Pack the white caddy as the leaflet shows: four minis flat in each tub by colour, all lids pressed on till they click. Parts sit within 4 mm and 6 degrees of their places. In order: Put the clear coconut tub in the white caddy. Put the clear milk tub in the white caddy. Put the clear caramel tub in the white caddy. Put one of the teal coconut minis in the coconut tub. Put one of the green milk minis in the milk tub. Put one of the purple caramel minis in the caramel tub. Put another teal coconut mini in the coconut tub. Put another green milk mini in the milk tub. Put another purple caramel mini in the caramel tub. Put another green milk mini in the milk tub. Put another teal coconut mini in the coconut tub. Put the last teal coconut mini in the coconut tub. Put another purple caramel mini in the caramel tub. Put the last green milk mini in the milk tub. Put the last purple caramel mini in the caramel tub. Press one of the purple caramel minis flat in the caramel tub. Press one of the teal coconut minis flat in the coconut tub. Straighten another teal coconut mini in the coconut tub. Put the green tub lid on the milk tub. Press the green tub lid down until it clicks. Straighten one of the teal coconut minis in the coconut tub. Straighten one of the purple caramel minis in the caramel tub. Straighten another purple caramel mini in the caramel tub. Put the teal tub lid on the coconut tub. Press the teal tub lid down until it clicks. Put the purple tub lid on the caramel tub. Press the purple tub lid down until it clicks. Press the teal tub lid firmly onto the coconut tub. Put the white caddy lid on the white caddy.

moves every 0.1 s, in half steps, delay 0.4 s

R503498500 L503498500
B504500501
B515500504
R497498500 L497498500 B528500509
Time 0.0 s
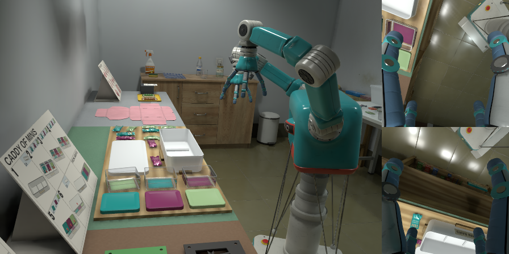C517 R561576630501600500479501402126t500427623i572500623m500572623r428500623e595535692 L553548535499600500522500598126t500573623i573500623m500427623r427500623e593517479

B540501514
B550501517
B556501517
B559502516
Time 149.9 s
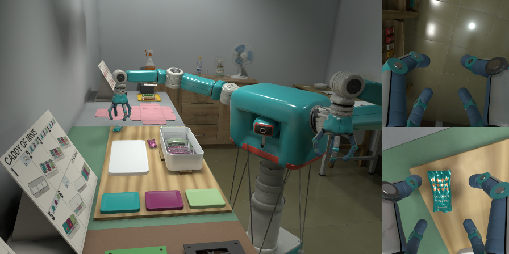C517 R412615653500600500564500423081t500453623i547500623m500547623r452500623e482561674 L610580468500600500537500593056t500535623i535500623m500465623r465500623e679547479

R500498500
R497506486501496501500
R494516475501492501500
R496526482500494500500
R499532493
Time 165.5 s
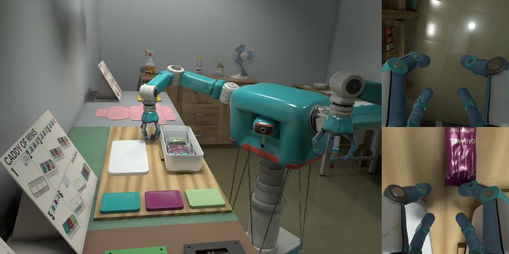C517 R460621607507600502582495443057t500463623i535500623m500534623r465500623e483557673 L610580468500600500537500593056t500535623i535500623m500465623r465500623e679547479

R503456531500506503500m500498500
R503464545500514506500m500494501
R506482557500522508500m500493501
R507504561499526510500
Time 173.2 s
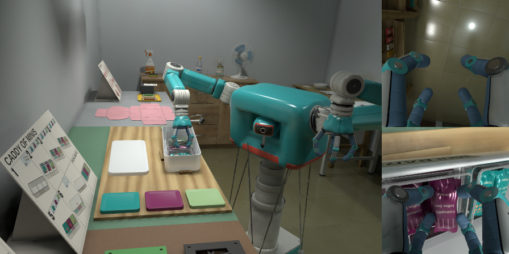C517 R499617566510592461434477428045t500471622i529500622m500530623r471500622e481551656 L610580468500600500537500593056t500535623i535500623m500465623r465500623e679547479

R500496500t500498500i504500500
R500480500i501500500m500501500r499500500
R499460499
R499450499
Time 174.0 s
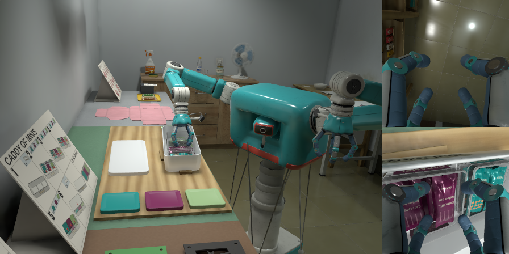C517 R499613565510592461434477428056t500465623i535500623m500535623r465500623e481550657 L610580468500600500537500593056t500535623i535500623m500465623r465500623e679547479

hold
R497480525503500500500t500504500i496500500m500495500r504500500
R492464554507500501500t500510500i490500500r510500500
R484464589510498501500t500510500m500495500r505500500
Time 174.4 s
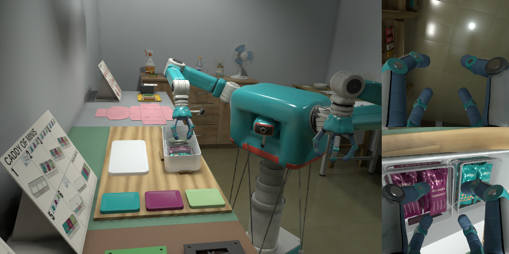C517 R498607565510592461434477428056t500465623i535500623m500535623r465500623e482546657 L610580468500600500537500593056t500535623i535500623m500465623r465500623e679547479

R482476615513498501500t500505500i495500500m500495500r505500500
R480486630514498503500t500503500i496500500m500495500r504500500
R480492633516496504500i498500500m500498500r503500500
R482496634517496506500t500505499i493500498m500493498r507500498
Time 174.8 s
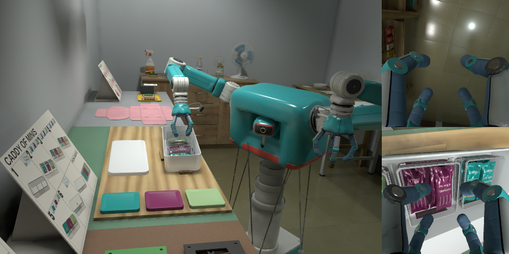C517 R497603571509593464434478428050t500468623i532500623m500532623r468500623e484545662 L610580468500600500537500593056t500535623i535500623m500465623r465500623e679547479

R483500636518496507500t500501499i498500499m500497499r502500499
R484502637517496508500t500499500i500500501m500498500r501500500
R484504637516496510500i502500501
R483502636518498507500i502500501r499500501
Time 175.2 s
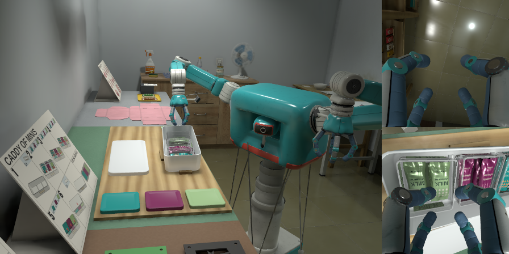C517 R493600598508596473436484425038t500475623i526500623m500527623r474500623e491545685 L610580468500600500537500593056t500535623i535500623m500465623r465500623e679547479

R480500633518498504500e578522566
R477500630516498501500e578526558
R479504623513498501500e574524548
R484510600513498501500
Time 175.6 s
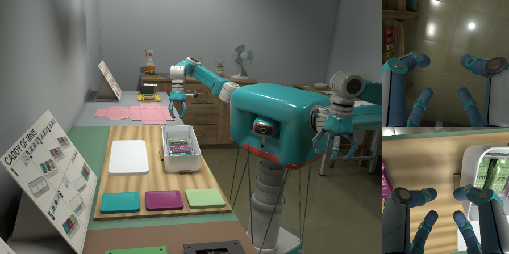C517 R489601628503599485439489421035t500476623i524500623m500525623r476500623e507548707 L610580468500600500537500593056t500535623i535500623m500465623r465500623e679547479

R490514569510498501500
R494510534507500501500
R499502510
hold
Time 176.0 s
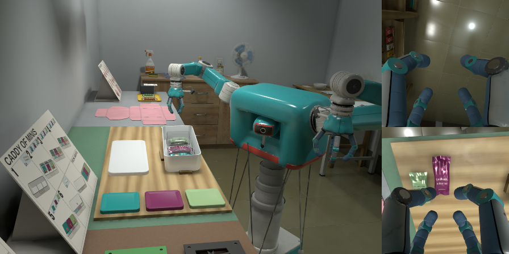C517 R485601657501600496441497420036t500475623i524500623m500525623r475500623e525553720 L610580468500600500537500593056t500535623i535500623m500465623r465500623e679547479

R500498500
hold
hold
R524506504t500508500i495500500m500492500r505500500
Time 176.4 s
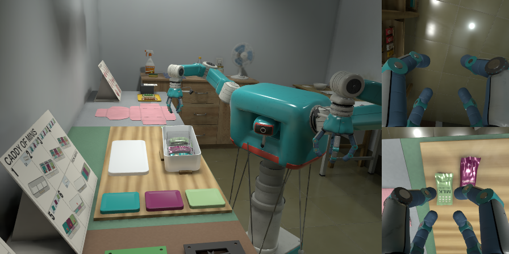C517 R484604666500600500441500419036t500475623i525500623m500525623r475500623e530554723 L610580468500600500537500593056t500535623i535500623m500465623r465500623e679547479

R547518510t500510500m500490500
R542536511497498500500t500505500i495500500m500495500r505500500
R527554507t500505500i495500500m500495500r505500500
R511564503500500500500i495500500m500497500r505500500e508502503
R504566501t500501500i498500499m500498499r502500499e494500497
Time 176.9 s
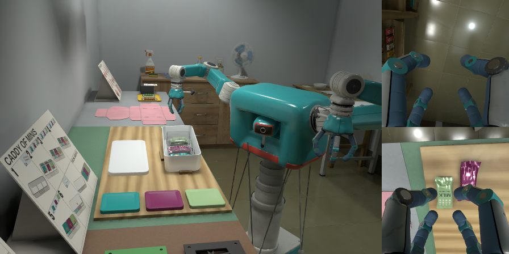C517 R487605667500600501441501419030t500478623i523500623m500522623r477500623e531554723 L610580468500600500537500593056t500535623i535500623m500465623r465500623e679547479

R500558500t500505498i492500497m500492497r508500497e489498497
R500544500t500501499i497500499m500497499r503500499
R494526500t500505498i493500497m500493497r507500497
R486514497t500506497i491500496m500491496r509500496
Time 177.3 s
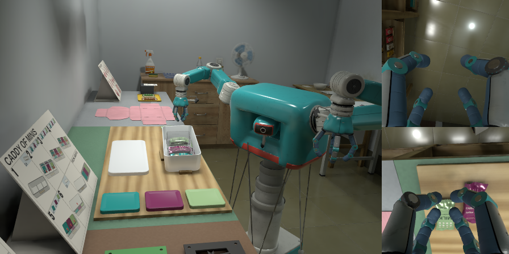C517 R492618668500600500441500419017t500485623i517500623m500516623r482500623e537555725 L610580468500600500537500593056t500535623i535500623m500465623r465500623e679547479

R476504496i492500496m500492496r508500496
R466498494t500496502i504500503m500506503r496500503
R455496492
R446498492
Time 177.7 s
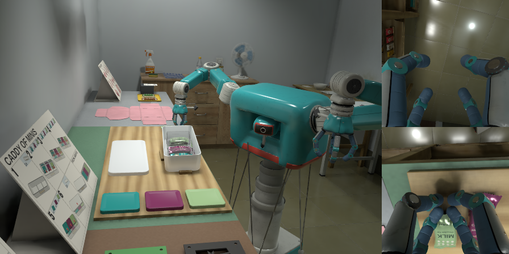C517 R491627668500600500442500419009t500488621i512500621m500510621r488500621e535555724 L610580468500600500537500593056t500535623i535500623m500465623r465500623e679547479

R446498492
R452498492
R472498494i501500500
R490498499
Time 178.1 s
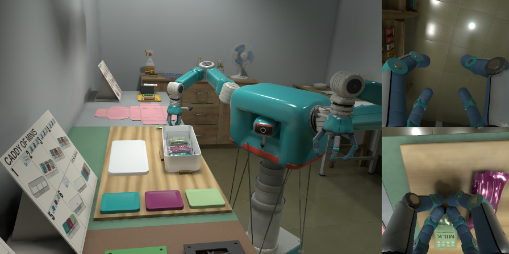C517 R483627666500600500442500419012t500487622i513500622m500512622r487500622e528554722 L610580468500600500537500593056t500535623i535500623m500465623r465500623e679547479

hold
hold
R504482501t500496500i504500500m500505500r495500500
R507470501t500487500i513500500m500513500r487500500
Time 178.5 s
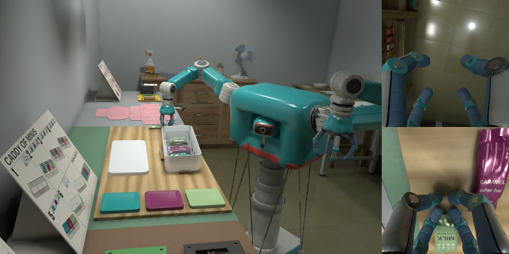C517 R474627665500600500441500419015t500485623i514500623m500514623r486500623e520553718 L610580468500600500537500593056t500535623i535500623m500465623r465500623e679547479

R504472501t500479500i521500500m500521500r479500500
R497482500t500474500i526500500m500526500r474500500
R490486499t500478500i524500500m500524500r476500500
R486488497
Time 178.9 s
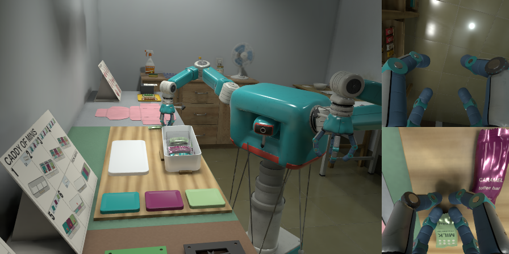C517 R474625665500600500441500419019t500484623i516500623m500516623r484500623e521553718 L610580468500600500537500593056t500535623i535500623m500465623r465500623e679547479

R482490499
R477490497
R476492496
R475496494
